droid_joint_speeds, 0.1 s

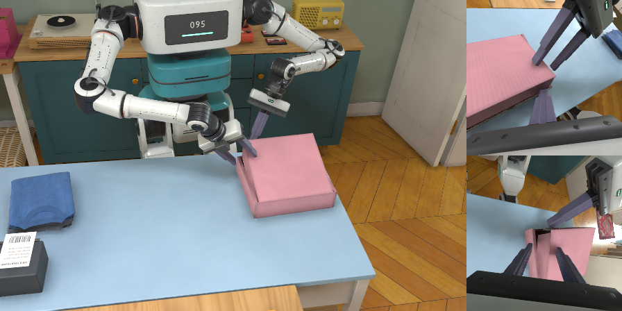R joints 75 24 -88 90 -76 58 74, 429 67 874, -17 60 -79, 34 78 52, 62. L joints 26 59 -44 138 58 -68 42, 360 122 865, 29 -47 -84, -43 -84 32, 0. Torso joints 356. Base. Camera 1492 -381 1788, -73 29 -62, 33 94 4

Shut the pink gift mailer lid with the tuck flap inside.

[-0.04, 0.08, -0.07, 0.21, -0.25, -0.23, 0.04, 0.52, -0.15, -0.04, -0.05, -0.02, -0.29, 0.11, 0.13, 0.97, 0.000, 0.000, 0.000, 0.00]
